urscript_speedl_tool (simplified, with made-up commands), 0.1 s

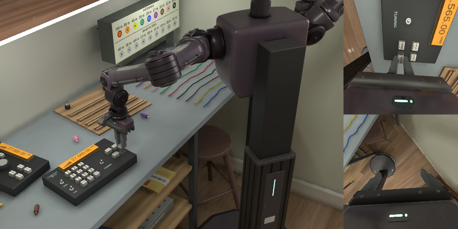R 586 709 1843, 0 100 0, 95 0 31, 110. L -217 957 1324, -1 100 -1, -77 0 63, 15. Base. Camera 1038, -1 53 85, 100 3 0

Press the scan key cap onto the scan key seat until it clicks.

right: speedl(in_tool([0.000, 0.000, 0.000, 0.00, 0.00, 0.00]), a=5)
right: rq_move(0)
left: speedl(in_tool([-0.004, -0.001, 0.005, 0.00, 0.00, 0.00]), a=5)
left: rq_move(255)
set_base([0.000, 0.000, 0.00])
